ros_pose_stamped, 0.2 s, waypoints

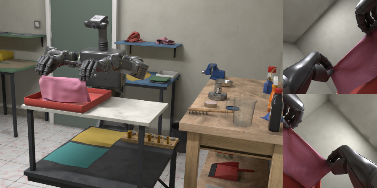R 812 -14 445, 77 -9 -64, 64 11 76, 0, tips 16 52 119, 22 57 125, 4 55 124, -12 52 121, -27 54 110. L 838 185 442, 77 -9 -64, -61 24 -76, 0, tips 16 -44 122, 19 -58 125, 4 -54 124, -13 -51 122, -28 -54 109. Base. Camera 2230 745 767, -95 -20 -25, -22 98 3
right_pose: {position: {x: 0.8124, y: -0.0141, z: 0.4448}, orientation: {x: 0.618, y: 0.660, z: 0.255, w: 0.342}}
right_gripper: {position: 0.0000}
right_thumb: {thumb_x: 0.0156, thumb_y: 0.0525, thumb_z: 0.1190}
right_index: {index_x: 0.0218, index_y: 0.0570, index_z: 0.1251}
right_middle: {middle_x: 0.0036, middle_y: 0.0554, middle_z: 0.1242}
right_ring: {ring_x: -0.0121, ring_y: 0.0523, ring_z: 0.1214}
right_little: {little_x: -0.0272, little_y: 0.0543, little_z: 0.1096}
left_pose: {position: {x: 0.8375, y: 0.1850, z: 0.4419}, orientation: {x: -0.543, y: 0.724, z: -0.292, w: 0.310}}
left_gripper: {position: 0.0000}
left_thumb: {thumb_x: 0.0160, thumb_y: -0.0445, thumb_z: 0.1218}
left_index: {index_x: 0.0195, index_y: -0.0582, index_z: 0.1253}
left_middle: {middle_x: 0.0036, middle_y: -0.0543, middle_z: 0.1238}
left_ring: {ring_x: -0.0127, ring_y: -0.0514, ring_z: 0.1218}
left_little: {little_x: -0.0280, little_y: -0.0538, little_z: 0.1093}
base: {forward: 0.0000, left: 0.0000, turn_left: 0.000}

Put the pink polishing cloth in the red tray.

right_pose: {position: {x: 0.7946, y: -0.0133, z: 0.4233}, orientation: {x: 0.632, y: 0.673, z: 0.232, w: 0.307}}
right_thumb: {thumb_x: 0.0179, thumb_y: 0.0644, thumb_z: 0.1126}
right_index: {index_x: 0.0202, index_y: 0.0432, index_z: 0.1195}
right_middle: {middle_x: 0.0046, middle_y: 0.0502, middle_z: 0.1219}
right_ring: {ring_x: -0.0121, ring_y: 0.0538, ring_z: 0.1214}
right_little: {little_x: -0.0280, little_y: 0.0553, little_z: 0.1096}
left_pose: {position: {x: 0.8183, y: 0.1855, z: 0.4202}, orientation: {x: -0.554, y: 0.739, z: -0.262, w: 0.280}}
left_thumb: {thumb_x: 0.0182, thumb_y: -0.0642, thumb_z: 0.1120}
left_index: {index_x: 0.0200, index_y: -0.0432, index_z: 0.1196}
left_middle: {middle_x: 0.0044, middle_y: -0.0500, middle_z: 0.1221}
left_ring: {ring_x: -0.0128, ring_y: -0.0519, ring_z: 0.1211}
left_little: {little_x: -0.0279, little_y: -0.0537, little_z: 0.1093}
